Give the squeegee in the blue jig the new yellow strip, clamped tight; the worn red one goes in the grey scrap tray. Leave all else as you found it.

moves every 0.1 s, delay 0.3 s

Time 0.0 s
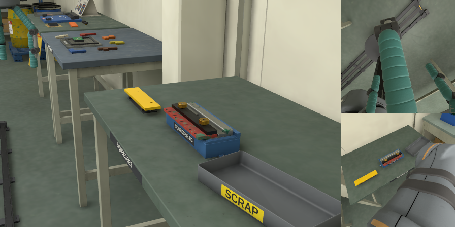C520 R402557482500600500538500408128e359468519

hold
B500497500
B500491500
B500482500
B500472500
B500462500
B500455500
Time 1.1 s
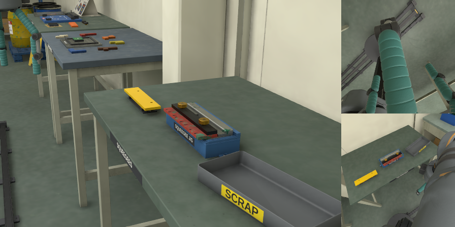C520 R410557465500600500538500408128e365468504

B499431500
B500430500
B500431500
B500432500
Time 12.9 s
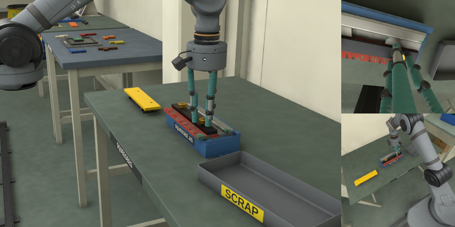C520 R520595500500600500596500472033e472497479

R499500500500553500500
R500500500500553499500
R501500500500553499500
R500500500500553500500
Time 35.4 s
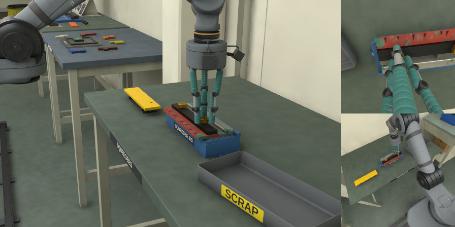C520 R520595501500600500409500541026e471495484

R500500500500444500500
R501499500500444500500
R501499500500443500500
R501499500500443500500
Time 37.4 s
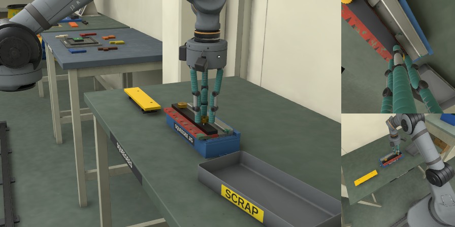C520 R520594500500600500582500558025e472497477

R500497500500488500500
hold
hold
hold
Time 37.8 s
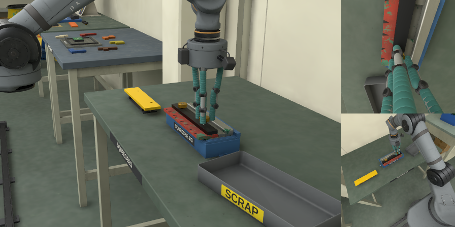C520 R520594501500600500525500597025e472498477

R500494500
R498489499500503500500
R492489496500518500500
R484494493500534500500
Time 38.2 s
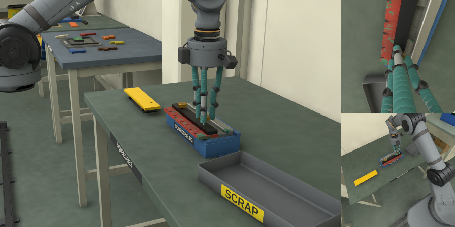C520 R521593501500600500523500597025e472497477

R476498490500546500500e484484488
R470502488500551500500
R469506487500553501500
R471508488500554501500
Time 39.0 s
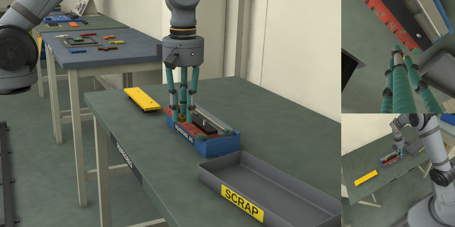C520 R504592494501600500596499530025e461486471

R495530498500554500500
R499531499500554500500
R500524500500555500500
R500514500500554499500
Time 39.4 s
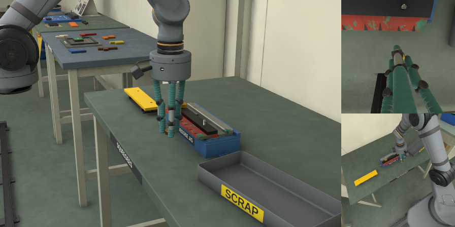C520 R497601491499600500588500452025e461486471

R499507500500544499500
R499504500500531500500
R500502500500517500500
hold
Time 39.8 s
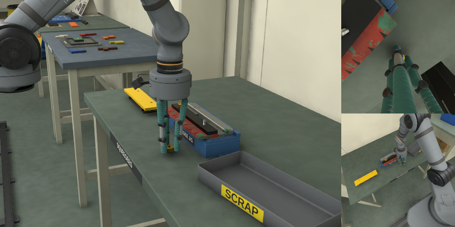C520 R497611491499600500526500403025e466491475

hold
hold
R500501499500500500511
hold
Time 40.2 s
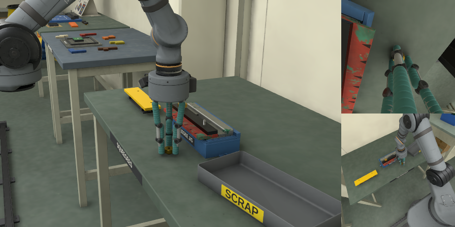C520 R497612491500600500496500400025e466491476

hold
hold
hold
hold
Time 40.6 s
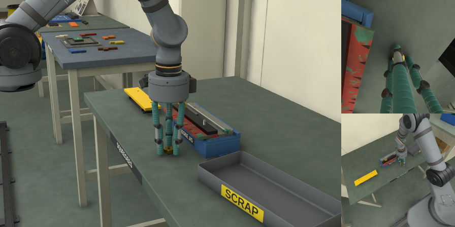C520 R497613491500600500496500400034e466491476

R500497500
R500491500
R500481500500507500508
R500469500500520500500
R501460505500534500500
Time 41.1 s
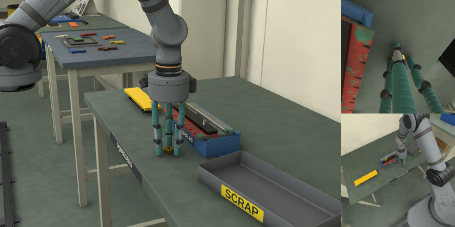C520 R497612491500600500496500400036e466491475

R503457513500544500500
R505463525500548501500
R508475538500549501500
R510486547499547501500
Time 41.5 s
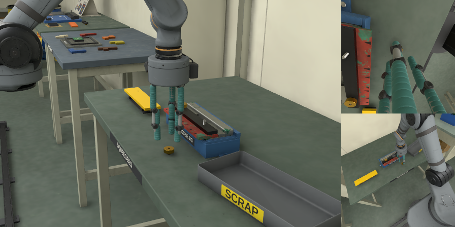C520 R497600492500600501469501405044e460484473

R511493551499545500500
R511496552500543500500
R511496552500542499500
R510502545500541499500
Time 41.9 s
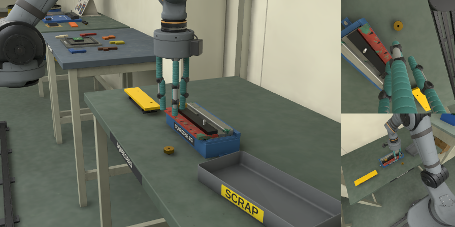C520 R501588506499600501415500448044e457483482

R507513536500542499500
R505519522500541499500
R503518510501537499500
R501514502501531499500
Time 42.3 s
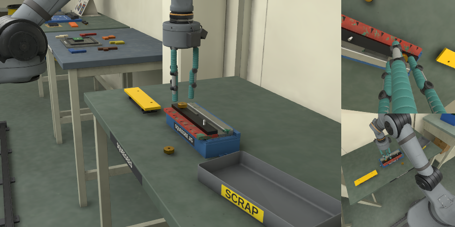C520 R505587527499600500400499508044e460491498

R500509499501523499500
R500505499500514500500
R500502500500506500500
hold
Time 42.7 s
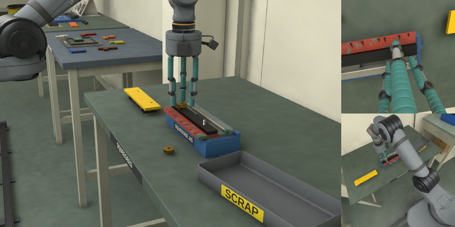C520 R507594533500600500419500559044e462496504

hold
R500500500500500500491
R501500499500500500472
hold
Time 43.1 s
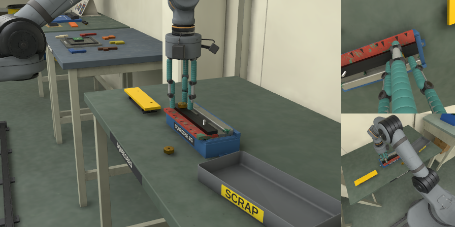C520 R507596533500600500428500569044e463496504

hold
hold
R501500500
hold
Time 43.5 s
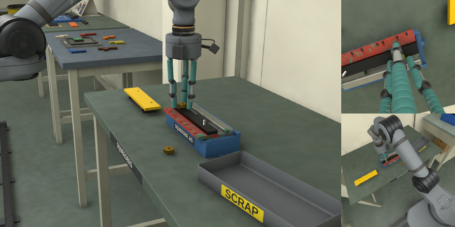C520 R507595533500600500428500569032e463496504

hold
hold
R501500500500499500500
R501500500500492500500
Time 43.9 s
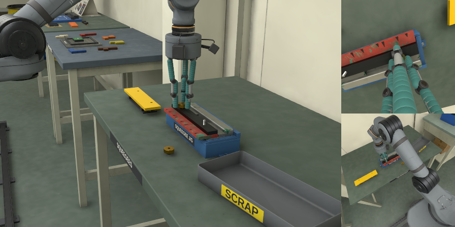C520 R507596533500600500428500569025e463496504

R501500500500482500500
R501500500500466500500
R501500500500451500500e503501493
R501500500500444500500
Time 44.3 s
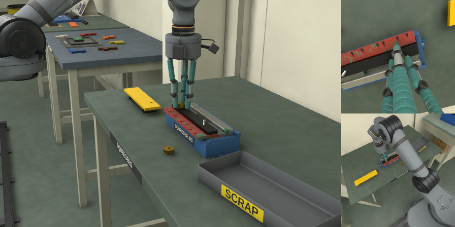C520 R507596533500600500425500566025e463496504

R501500500500443500500
R501500500500443500500
R501500500500443500500
R501500500500443500500
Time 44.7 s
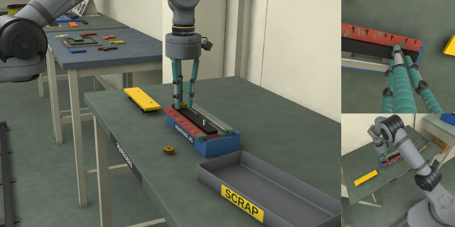C520 R507596533500600500402500519025e464497502

R501500500500443500500
R501500500500443500500
R500500500500443500500
R500500500500443500500
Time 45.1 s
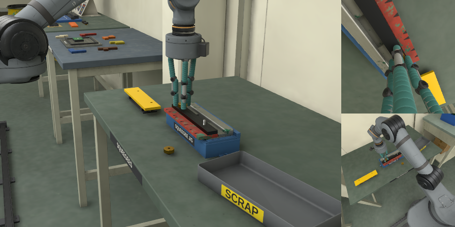C520 R507595533500600500427500432025e464497501

R500500500500443500500
R500500500500444500500
R500500500500444500500
R500500500500443500500
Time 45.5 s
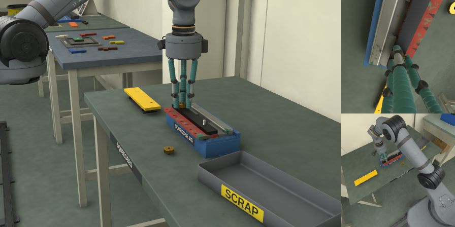C520 R507595533500600500502500400025e465498500

R500500500500443500500
R500500500500444500500
R500500500500444500500
R500500500499444500500
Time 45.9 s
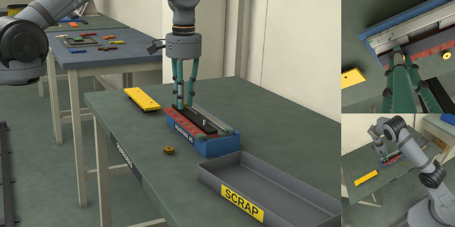C520 R507595533500600500576500435025e465499499

R500500500499443500500
R500500500500443500500
R500500500500444500500
R500500499500444500500
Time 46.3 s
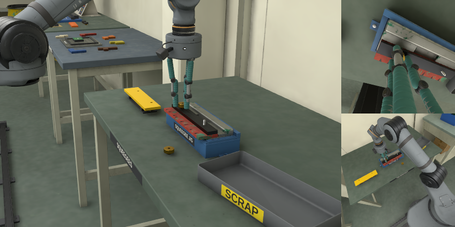C520 R507595533500600500599500512025e465499499

R500500500500444500500
R501500500500443500500
R501500500500447500500
R501500500500467499500
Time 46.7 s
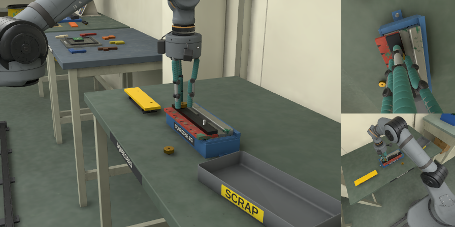C520 R507595533500600500558500582025e465500498

R501500500500488499500
hold
hold
R501500500500508500510e500503498
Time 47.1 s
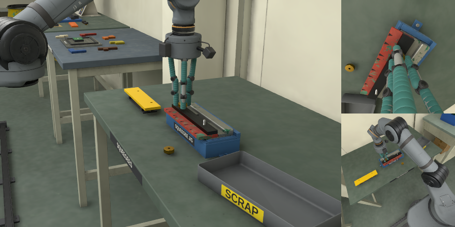C520 R507595533500600500492500600025e465500498

R501500500500518500508
R501500499500533499500
R500500500500546499500
R499500501500552500500
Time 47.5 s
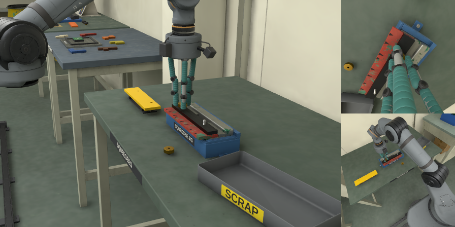C520 R507595533500600500491500600025e465501497

R499500500500553500500
R500501500500553500500
R500500500500553500500
R500500500500553500500
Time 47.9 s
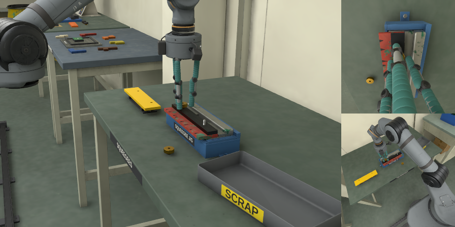C520 R507595533501600500543500590033e465500498

R499500500500553500500
R500500500501554500500
R500500500501554500500
R500500500500553500500
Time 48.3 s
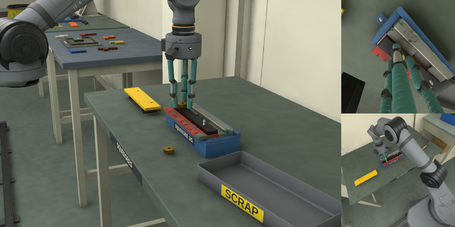C520 R507595533500600499597500523033e465500499

R500500500500552500500
R500500500500553500500
R500500500500554500500e501501499
R500500500500553500500
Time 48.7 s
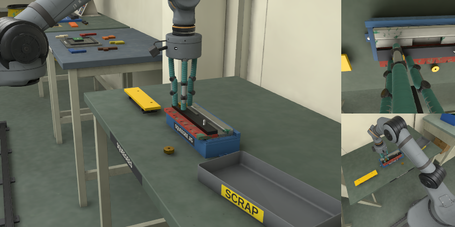C520 R507595533500600500585500447033e465499499

R500500500500553500500
R500500500500553500500
R500500501500553500500
R500500500500553500500
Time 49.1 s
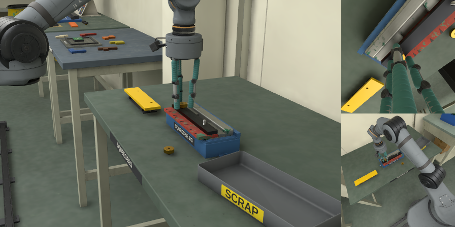C520 R507595533499600500522500402033e465499499

R500500499500553499500
R500500500500553499500
R500500501500553500500
R500500501500553500500
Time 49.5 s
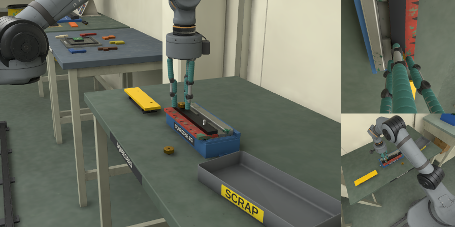C520 R507595533499600500446500416033e465498500

R500500500500553500500
R500500500500554500500
R500500500500553500500
R500500500500553500500
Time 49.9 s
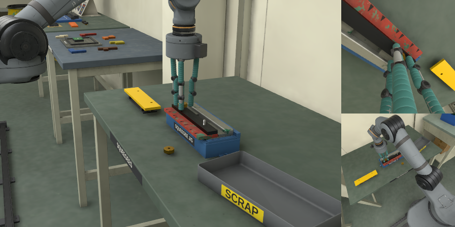C520 R507596533500600500402500479033e464497502

R500500500500549500500
R500500500500531500500
hold
R500500499499502500500
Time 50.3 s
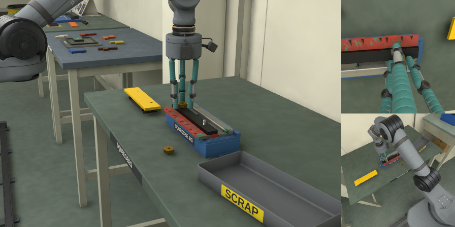C520 R507595533500600501416499555033e463496503

hold
hold
R500500501500492500483
R500500500500481500500
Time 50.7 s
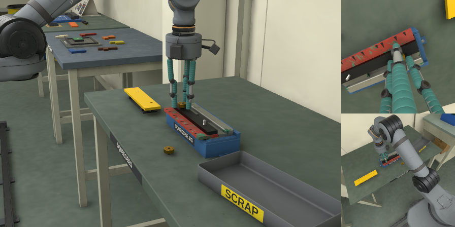C520 R507595533500600501435500576033e463496504

R500500500500466500500
R501500500500452500500
R501500500500445500500
R501500500501444500500
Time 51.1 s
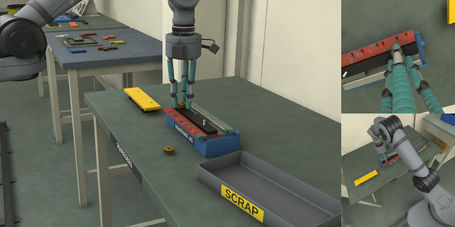C520 R507595533500600500426500567027e463496504

R501500500501443500500
R501500500500443500500
R500500501500444500500
R500500501500444500500
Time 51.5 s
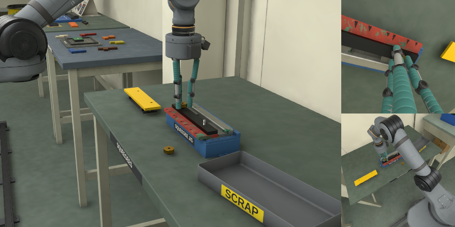C520 R507595533500600500400500497025e464497502

R500500501500444500500
R500500501500443500500
R500500501500443500500
R500500501500443500500e502504495
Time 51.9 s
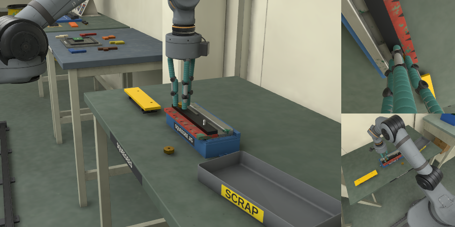C520 R507595533500600500427500431025e464497501

R500500501500444500500
R500500500500444500500
R499500500500444500500
R499500500500443500500
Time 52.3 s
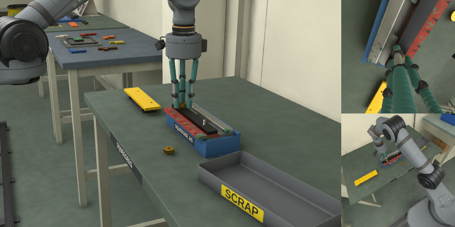C520 R507595533500600500513500401025e465498500

R499500500500443500500
R499500500499444500500
R499500500499444500500
R500500500500444500500
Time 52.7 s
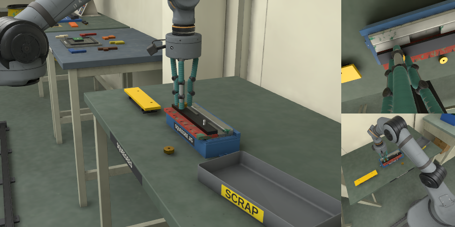C520 R507595533500600500582500443025e465499499

R500500500500444500500
R500500500499443500500
R500500500499443500500
R500500500500444500500
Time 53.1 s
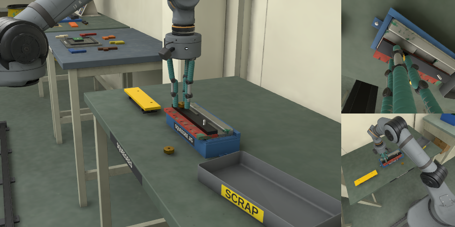C520 R507595533500600500597500523025e465499498

R500500500500444500500
R500500500500447500500
R500500500500467500500
R500500500500488500500
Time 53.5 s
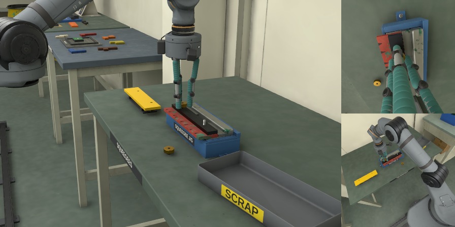C520 R507595533500600500557500582025e465500498

hold
hold
R500500500500508500510
R500500500500518500508
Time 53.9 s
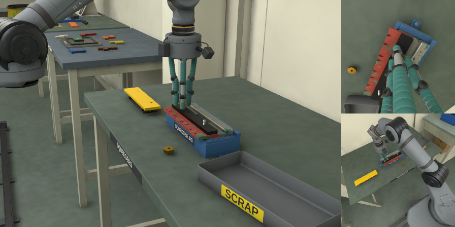C520 R507595533500600500500500600025e465500497

R500500500500534500500
R500500500500548500500
R500500500500555500500e500501500
R500500500500556500500
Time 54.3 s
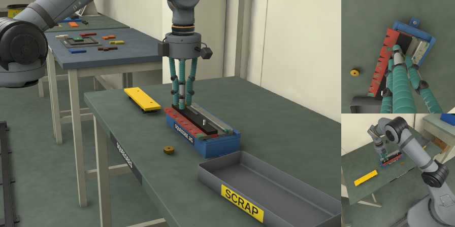C520 R507595533500600500512500599029e465500497

R500500499500557500500
R500500500500557500500
R500500501500556500500
R500500500500556500500
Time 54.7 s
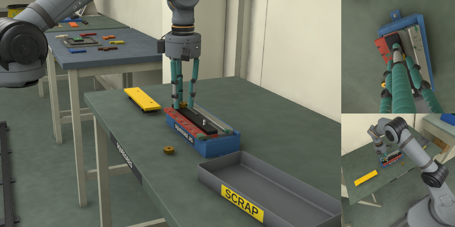C520 R507595533500600500577500564033e465500498

R500500500500557500500
R500500499500556500500
R500500500500556500500
R501500500500556500500
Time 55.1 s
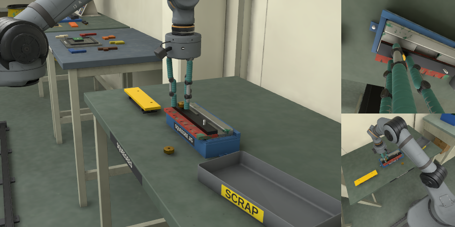C520 R507595533500600500600500496033e465499499

R500500501500556500500
R500500500500556499500
R500500500500556499500
R500500499500557500500e500499498
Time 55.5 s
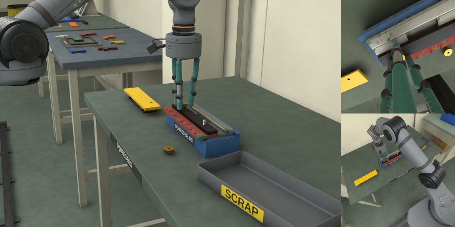C520 R507595533499600500555500417033e465499500

R500500500500557500500
R501500500500556500500
R500500500500556500500
R499500501500556499500
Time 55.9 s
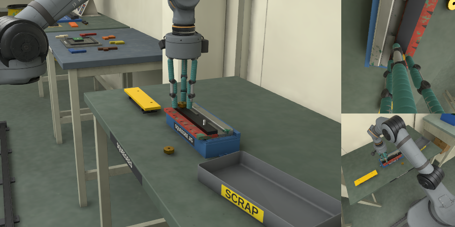C520 R507595533500600500485500401033e465498500

R500500500500556499500
R500500500500556500500
R500500500500557500500
R500500500500557500500
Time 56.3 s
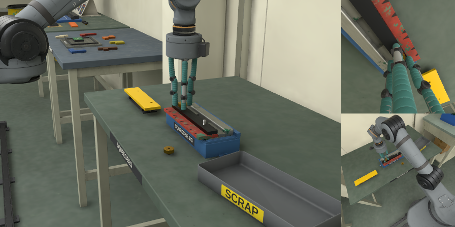C520 R507595533500600500411500453033e464497501

R500500500500556500500
R500500500500552500500
R500500500500533499500
hold
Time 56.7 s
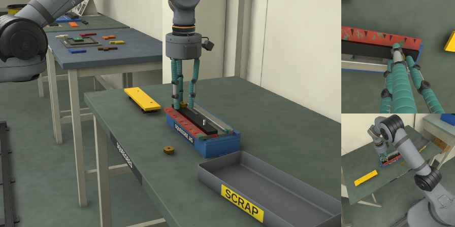C520 R507595533500600500406500535033e464496502

hold
hold
R500500500500492500483
R500500500500482500500
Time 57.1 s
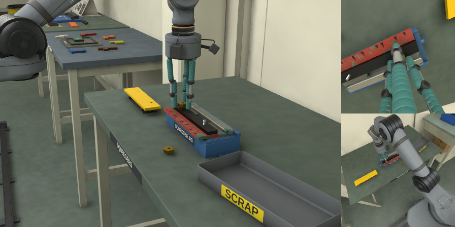C520 R507595533501600501435500576033e463496503

R500500500500466500500
R500500500499452500500
R501500500500445500500
R501500501500444500500
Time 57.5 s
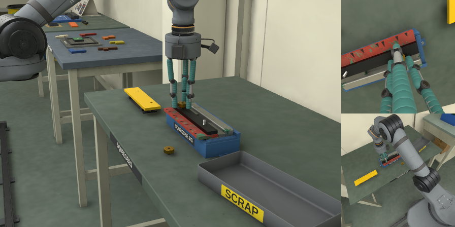C520 R507595533501600501426500567029e463496503

R500500501500444500500
R500500501500443500500
R500500500500443500500
R500500500500444500500
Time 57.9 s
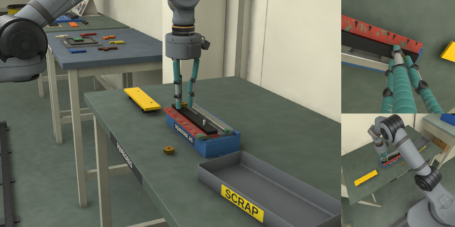C520 R507595533500600500400500497025e464496502

R500500500500444500500
R500500500500444500500
R500500500500443500500e502505496
R499500500500443500500
